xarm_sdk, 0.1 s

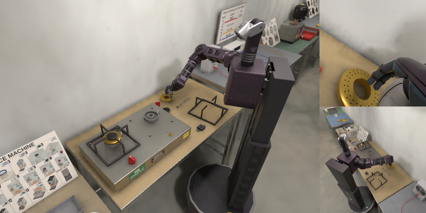R 508 -290 58, 7 -7 -99, 69 -71 10, 42, tips 13 12 104, 20 66 105, 5 67 105, -8 34 56, -18 33 50. Base. Camera 187 1077 1030, 22 -76 -61, -96 -28 0
arm.set_servo_cartesian([508.3, -289.9, 57.9, 174.1, 0.1, 44.1])
arm.set_gripper_position(439)
arm.move_thumb(12.7, 12.3, 104.4)
arm.move_index(20.1, 66.4, 105.5)
arm.move_middle(5.4, 66.8, 105.1)
arm.move_ring(-8.4, 34.2, 55.6)
arm.move_little(-18.3, 32.7, 49.7)
base.move(0.0, 0.0, 0.0)

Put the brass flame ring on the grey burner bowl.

arm.set_servo_cartesian([508.7, -289.9, 47.1, 173.8, 0.3, 44.5])
arm.set_gripper_position(441)
arm.move_thumb(12.8, 12.1, 104.4)
arm.move_index(20.2, 66.4, 105.5)
arm.move_middle(5.4, 66.9, 105.1)
arm.move_ring(-8.4, 34.4, 55.7)
arm.move_little(-18.8, 32.4, 50.1)
base.move(0.1, 0.1, 0.0)
